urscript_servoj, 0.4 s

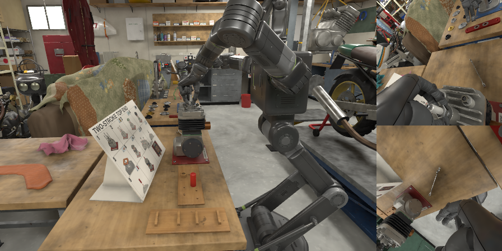R joints 102 71 -109 82 -33 88 -101, 412 -304 262, -26 97 0, 2 1 -100, 66, tips 15 6 124, 24 87 125, 6 88 126, -10 40 66, -21 39 59. L joints 130 36 -117 127 83 -44 52, 381 36 268, 0 1 -100, -71 70 0, 13, tips 15 -31 124, 25 -60 126, 6 -59 124, -9 -41 58, -21 -41 53. Torso joints 295. Base. Camera 364 1035 499, 3 -94 -33, -100 -3 -2
servoj([1.7879, 1.2357, -1.8949, 1.4231, -0.5680, 1.5437, -1.7591]) # right
rq_move(79) # right
set_thumb([0.015, 0.006, 0.124]) # right
set_index([0.024, 0.087, 0.125]) # right
set_middle([0.006, 0.088, 0.126]) # right
set_ring([-0.010, 0.040, 0.066]) # right
set_little([-0.021, 0.039, 0.059]) # right
servoj([2.2614, 0.6285, -2.0355, 2.2120, 1.4407, -0.7669, 0.9110]) # left
rq_move(220) # left
set_thumb([0.015, -0.031, 0.124]) # left
set_index([0.025, -0.060, 0.126]) # left
set_middle([0.006, -0.059, 0.124]) # left
set_ring([-0.009, -0.041, 0.058]) # left
set_little([-0.021, -0.041, 0.053]) # left
set_torso([0.295])
set_base([0.000, 0.000, 0.0000])

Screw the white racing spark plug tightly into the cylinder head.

servoj([1.7888, 1.2360, -1.8946, 1.4238, -0.5681, 1.5441, -1.7580]) # right
set_thumb([0.014, 0.006, 0.125]) # right
set_middle([0.006, 0.088, 0.125]) # right
set_ring([-0.010, 0.040, 0.065]) # right
servoj([1.9262, 0.7214, -1.7207, 2.0022, 1.9394, -0.8938, -0.2144]) # left
rq_move(254) # left
set_thumb([0.016, -0.046, 0.120]) # left
set_index([0.022, -0.049, 0.122]) # left
set_middle([0.006, -0.053, 0.122]) # left
set_ring([-0.010, -0.041, 0.057]) # left
set_little([-0.021, -0.042, 0.051]) # left
set_base([0.000, 0.000, 0.0002])
